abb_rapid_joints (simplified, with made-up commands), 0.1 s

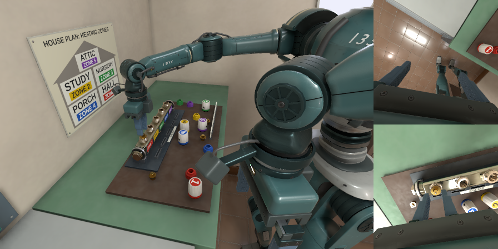R joints 83 16 -89 51 -95 85 -129, 606 -144 131, -1 0 -100, -29 -96 0, 27. L joints -33 130 28 123 -67 64 -132, 370 270 236, 0 0 -100, 0 -100 0, 110. Torso joints 492. Base. Camera 488 437 520, -6 -84 -54, -100 7 0
T_ROB_R: MoveAbsJ [82.7,16.4,-89.0,51.1,-94.6,85.0,-128.5], v10, fine, tool0;
T_ROB_R: g_MoveTo 27.3;
T_ROB_L: MoveAbsJ [-32.6,129.7,27.7,123.4,-66.9,63.7,-131.5], v10, fine, tool0;
T_ROB_L: g_MoveTo 110.0;
Set_torso [491.6];
Set_base [0.0,0.0,0.0];

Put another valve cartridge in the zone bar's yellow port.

T_ROB_R: MoveAbsJ [84.1,15.7,-88.7,53.0,-94.2,86.6,-129.2], v150, fine, tool0;
T_ROB_L: MoveAbsJ [-32.6,129.7,27.6,123.4,-66.9,63.7,-131.6], v10, fine, tool0;
